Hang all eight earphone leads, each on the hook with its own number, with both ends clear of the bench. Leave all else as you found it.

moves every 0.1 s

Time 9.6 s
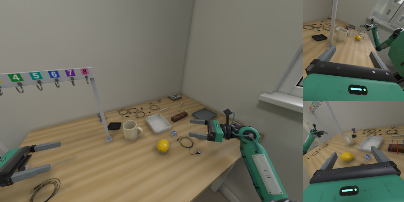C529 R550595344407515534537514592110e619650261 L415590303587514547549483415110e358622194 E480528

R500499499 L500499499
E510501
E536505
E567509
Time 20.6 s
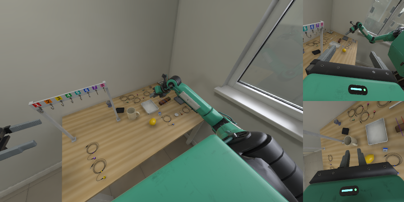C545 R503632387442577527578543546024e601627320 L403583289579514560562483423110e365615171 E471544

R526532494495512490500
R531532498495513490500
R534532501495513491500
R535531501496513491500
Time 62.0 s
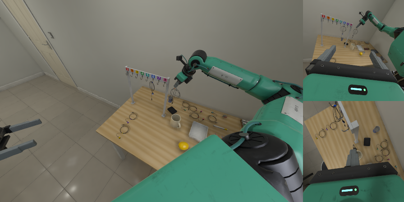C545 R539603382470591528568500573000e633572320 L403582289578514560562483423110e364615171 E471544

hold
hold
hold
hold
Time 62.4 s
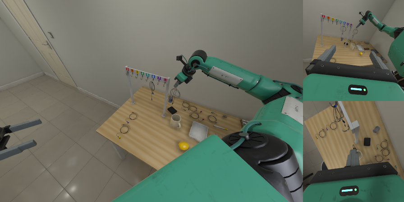C545 R539602382470591528568500573000e633572320 L403582289579514560562483423110e364615172 E471544

hold
hold
hold
hold
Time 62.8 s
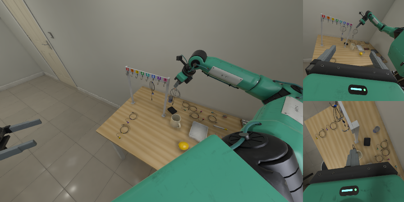C545 R539602382470591528568500573000e633572320 L403582289579514560562483423110e364615172 E471544

hold
hold
hold
hold
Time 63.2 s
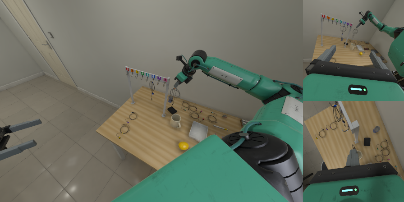C545 R539602382470591528568500573000e633572320 L403582289579514560562483423110e364615172 E471544

hold
hold
hold
hold
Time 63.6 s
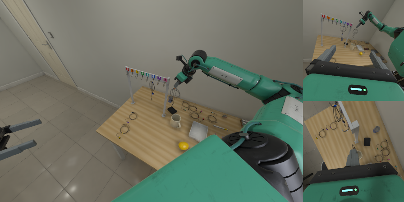C545 R539602382470591528568500573000e633572320 L403582289579514560562483423110e364615172 E471544

hold
hold
hold
hold
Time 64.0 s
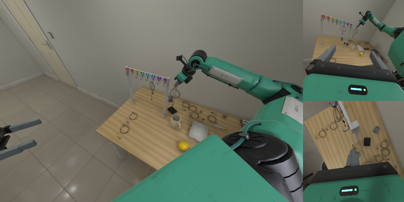C545 R539602382470591528568500573000e633572320 L403582289579514560562483423110e364615172 E471544

hold
hold
hold
hold
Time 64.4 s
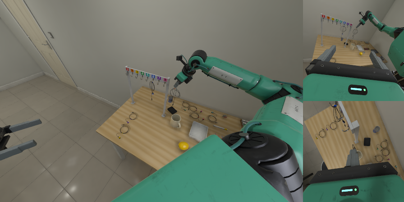C545 R539602382470591528568500573000e633572320 L403582289579514560562483423110e364615172 E471544

hold
hold
hold
hold
hold
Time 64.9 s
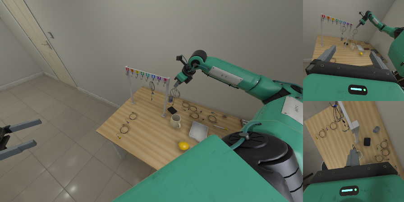C545 R539602382470591528568500573000e633572320 L403582289579514560562483423110e364615172 E471544

hold
hold
hold
hold
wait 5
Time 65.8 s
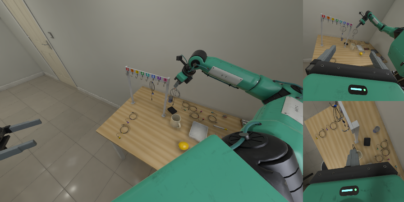C545 R539602382470591528568500573000e633572320 L403582289579514560562483423110e364615172 E471544

R492498498
R482498497501499499500
R468497496
R456496495502499498500
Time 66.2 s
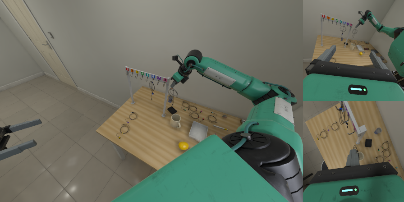C545 R532602381471591528568499573000e627579326 L403582289578514560562483423110e364615172 E471544

R448496496503498498500
R445495498503498497500
R447495502503498497500
R449495507503498497500
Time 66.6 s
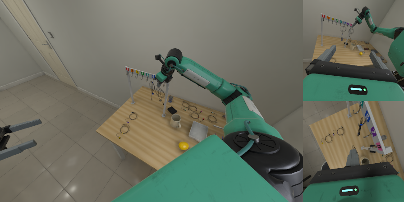C545 R509601381474591531566494575000e604590341 L403583289579514560562483423110e364614171 E471544

R449495511503498497500
R451495515503498496500
R451495520504497496500
R452495522504497496500
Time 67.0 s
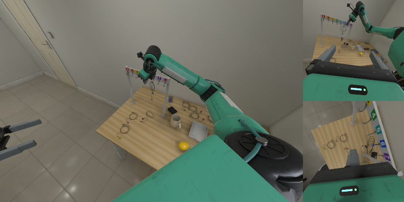C545 R490599386477592533563488577000e580591351 L403583289579514560562483423110e365614171 E471544

R452495523504497496500
R453494524504498496500
R454495524504498496500
R453495524504497496500
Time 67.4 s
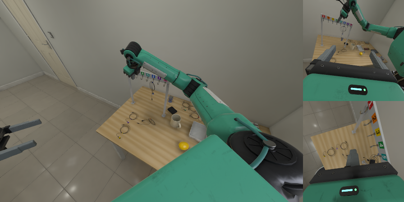C545 R465598397483591537558479579000e556585356 L403582289579514560562483423110e365614171 E471544

R460495524504497496500
R469495525503498496500
R482497525503498497500
R494498525503498498500
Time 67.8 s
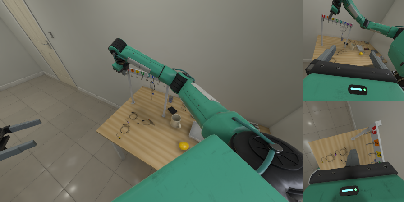C545 R451597408487591540554472580000e540578356 L404583289579514560562483423110e365614171 E471544

R505498524502499499500
R511499521501499499500
R510499515
R507499508501500500500
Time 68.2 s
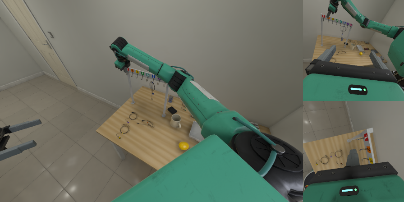C545 R452597416489590541552470580000e538576356 L404582289579514560562483423110e365614171 E471544

R504499503
hold
hold
hold
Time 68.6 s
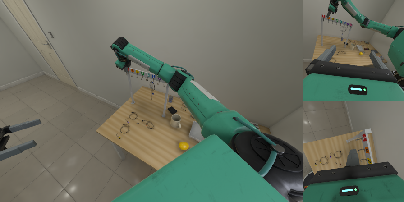C545 R453596417489590542552469580000e539576356 L404583289579514560562483423110e365614171 E471544

R502499500
hold
R502499500
hold
